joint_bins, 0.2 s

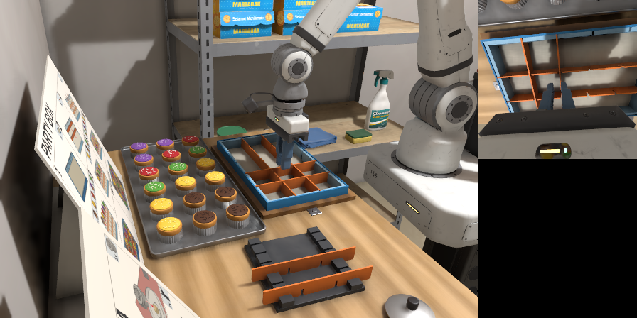R joints 3 14 131 0 35 -9, 437 -20 827, 0 0 -100, 10 -99 0, 13. Torso joints 381. Base. Camera 760 723 1250, -25 -85 -46, -96 27 2

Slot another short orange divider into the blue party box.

109 124 121 128 139 147 31 128 128 128 128
